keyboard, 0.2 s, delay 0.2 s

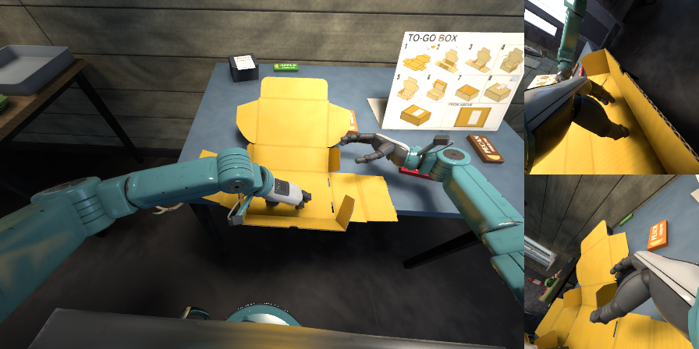R 254 432 401, -99 12 -12, -10 22 97, 83, tips 15 -3 124, 21 96 126, 4 96 126. L 58 499 263, 2 97 24, -100 2 2, 61, tips 16 -13 127, 21 -86 127, 4 -93 126. Base. Head 4 54. Camera 1324, 0 81 59, 100 0 0

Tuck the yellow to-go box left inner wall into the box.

L> a2 f3 w29 e1 z23
